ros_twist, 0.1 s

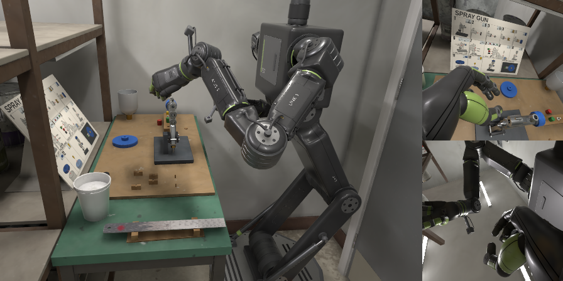R 290 -52 306, 64 30 70, -51 85 10, 5, tips 18 33 106, 18 62 108, 7 44 74, -10 40 66, -21 39 59. L 447 27 283, -1 -78 -63, -98 -10 14, 17, tips 15 -31 125, 24 -63 125, 6 -63 126, -10 -40 66, -21 -39 59. Base. Camera 480 1005 534, -17 -90 -40, -98 17 4

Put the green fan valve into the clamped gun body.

right_twist: {linear: {x: 0.000, y: 0.000, z: 0.000}, angular: {x: 0.00, y: 0.00, z: 0.00}}
right_gripper: {position: 0.005}
right_thumb: {thumb_x: 0.000, thumb_y: 0.000, thumb_z: 0.000}
right_index: {index_x: 0.000, index_y: 0.000, index_z: 0.000}
right_middle: {middle_x: 0.000, middle_y: 0.000, middle_z: 0.000}
right_ring: {ring_x: 0.000, ring_y: 0.000, ring_z: 0.000}
right_little: {little_x: 0.000, little_y: 0.000, little_z: 0.000}
left_twist: {linear: {x: -0.039, y: -0.014, z: 0.039}, angular: {x: 0.29, y: -0.03, z: -0.12}}
left_gripper: {position: 0.017}
left_thumb: {thumb_x: 0.000, thumb_y: 0.000, thumb_z: 0.000}
left_index: {index_x: 0.000, index_y: 0.000, index_z: 0.000}
left_middle: {middle_x: 0.000, middle_y: 0.000, middle_z: 0.000}
left_ring: {ring_x: 0.000, ring_y: 0.000, ring_z: 0.000}
left_little: {little_x: 0.000, little_y: 0.000, little_z: 0.000}
cmd_vel: {linear: {x: 0.000, y: 0.000}, angular: {z: 0.00}}
